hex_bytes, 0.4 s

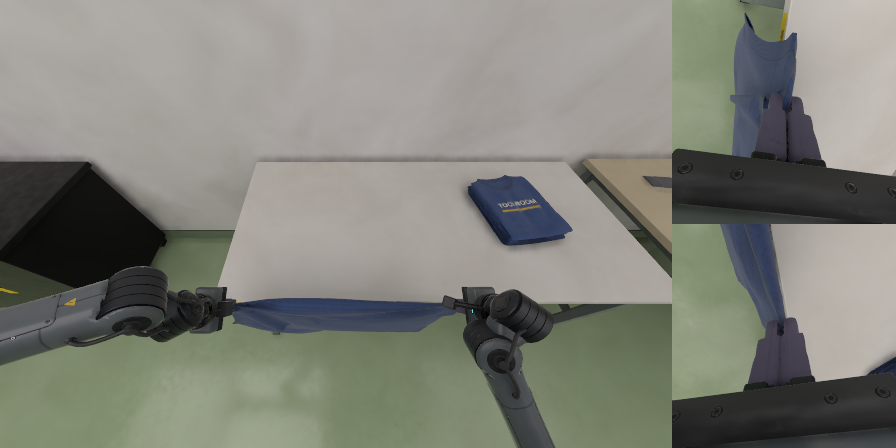R 328 615 174, 0 94 35, 0 -35 94, 4. L -287 616 173, 0 94 35, 0 -35 94, 6. Base. Head 0 54. Camera 1603, 0 81 58, 100 0 0

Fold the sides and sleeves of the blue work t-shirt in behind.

7FE7619AF800800800FD67FA75E9AC800800800EC0800800800800800
